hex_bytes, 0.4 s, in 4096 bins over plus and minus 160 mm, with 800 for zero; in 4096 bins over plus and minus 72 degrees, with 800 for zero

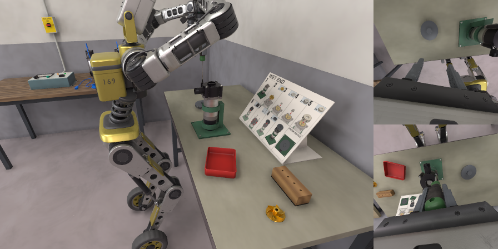R 69 166 974, 0 100 0, -29 0 96, 33. L 35 197 1194, 0 100 -1, -14 0 -99, 58. Base. Camera 565, -1 49 87, 100 2 0

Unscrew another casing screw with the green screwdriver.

7FD7FA7728007FF564CB3800800800800800800784800800800
